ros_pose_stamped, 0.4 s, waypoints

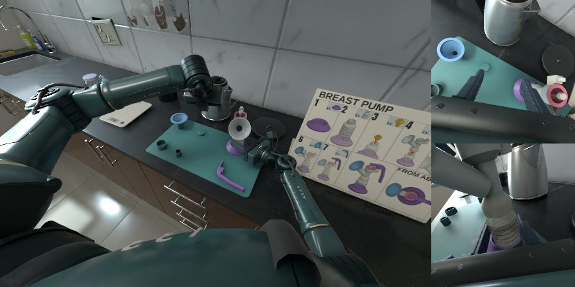R 590 96 54, 48 87 -13, 88 -48 0, 47. L 578 213 190, 56 6 -83, 14 -99 2, 68. Base. Head 19 46. Camera 105 26 528, 66 23 -72, 33 -95 0
right_pose: {position: {x: 0.5902, y: 0.0959, z: 0.0544}, orientation: {x: -0.648, y: -0.382, z: -0.567, w: 0.337}}
right_gripper: {position: 0.0472}
left_pose: {position: {x: 0.5776, y: 0.2133, z: 0.1903}, orientation: {x: -0.953, y: -0.072, z: -0.293, w: 0.011}}
left_gripper: {position: 0.0683}
base: {forward: 0.0000, left: 0.0000, turn_left: 0.000}
head: {pan: 0.332, tilt: 0.801}

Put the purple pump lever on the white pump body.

right_pose: {position: {x: 0.5902, y: 0.0960, z: 0.0544}, orientation: {x: -0.647, y: -0.382, z: -0.567, w: 0.338}}
right_gripper: {position: 0.0378}
left_pose: {position: {x: 0.5857, y: 0.3110, z: 0.1497}, orientation: {x: -0.951, y: -0.106, z: -0.291, w: 0.025}}
left_gripper: {position: 0.0888}
base: {forward: -0.0001, left: 0.0001, turn_left: 0.000}
